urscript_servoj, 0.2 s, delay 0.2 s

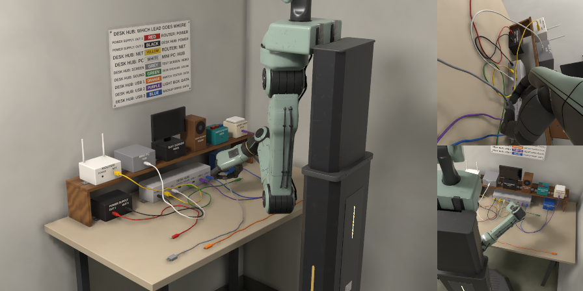R joints 50 -3 118 45 -87 -101, 475 -230 867, 46 -32 -82, 64 76 6, 6, tips 22 39 128, 24 73 130, 8 54 75, -13 52 68. Torso joints 645. Base. Camera -857 1599 1760, 57 -76 -32, -80 -60 0
servoj([0.8667, -0.0537, 2.0572, 0.7868, -1.5240, -1.7621])
rq_move(243)
set_thumb([0.022, 0.039, 0.128])
set_index([0.024, 0.073, 0.130])
set_middle([0.008, 0.054, 0.075])
set_ring([-0.013, 0.052, 0.068])
set_torso([0.645])
set_base([0.000, 0.000, 0.0000])

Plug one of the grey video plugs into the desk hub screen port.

servoj([0.7357, 0.0992, 1.8813, 0.8631, -1.6195, -1.8695])
rq_move(255)
set_thumb([0.025, 0.061, 0.116])
set_index([0.029, 0.052, 0.117])
set_ring([-0.013, 0.051, 0.068])
set_base([0.000, 0.000, 0.0002])
